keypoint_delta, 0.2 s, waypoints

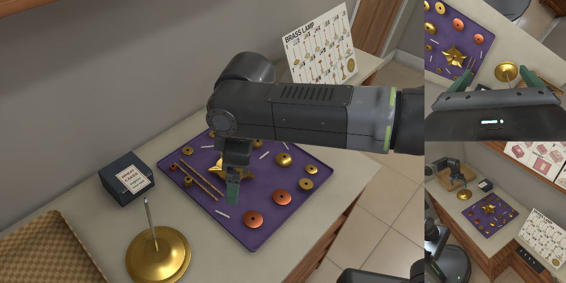R 55 524 413, 0 100 0, -19 0 -98, 110. Base. Camera 835, 1 72 69, 100 -1 0

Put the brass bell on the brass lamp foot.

R498500500500500500500500500 B498497489
